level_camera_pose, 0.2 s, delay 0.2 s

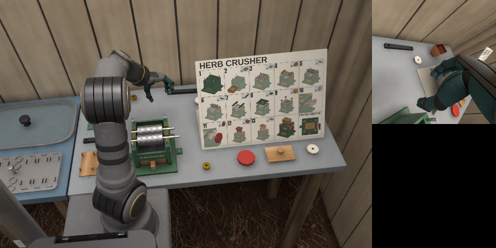R -128 788 829, 6 100 -3, 81 -3 59, 50, tips 13 9 104, 18 70 105, 3 74 105. Base. Camera 956, -4 75 66, 100 5 0
R468697457506600497581497559050t500500500i500500500m500500500 B500500500

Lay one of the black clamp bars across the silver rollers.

R479709489514599505521493598031t500508500i500489500m500488500
